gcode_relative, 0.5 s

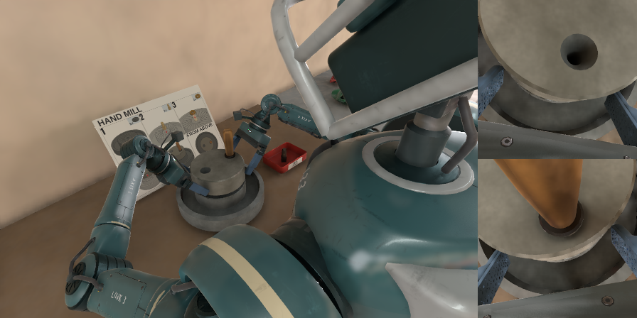R 511 -117 126, 7 61 -79, 99 -12 0, 110. L 527 38 124, -7 -61 -79, -100 10 1, 110. Base. Camera -28 276 624, 65 -48 -59, -62 -78 -6

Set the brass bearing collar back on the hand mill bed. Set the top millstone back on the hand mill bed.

T1 G91 G1 X0.4 Y0.2 Z-12.8 A0.0 B0.0 C0.0 S109.8
T2 G91 G1 X0.2 Y-0.4 Z-13.4
